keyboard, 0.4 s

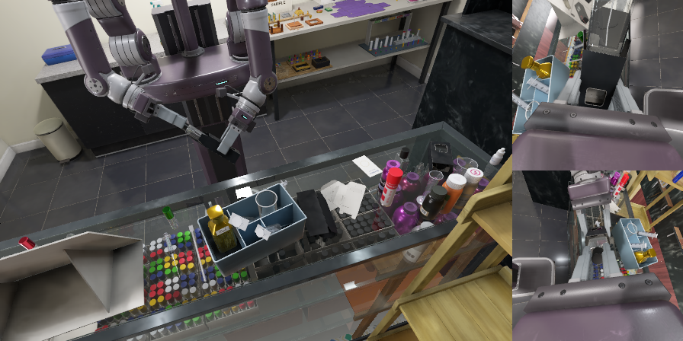R -264 441 661, 80 58 -13, 23 -49 -84, 21. L -160 530 641, -61 61 -50, -22 48 85, 55. Base. Camera 682, -8 70 71, 99 11 0

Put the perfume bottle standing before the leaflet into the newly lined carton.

R> d8 f7 s4 x6 L> x4
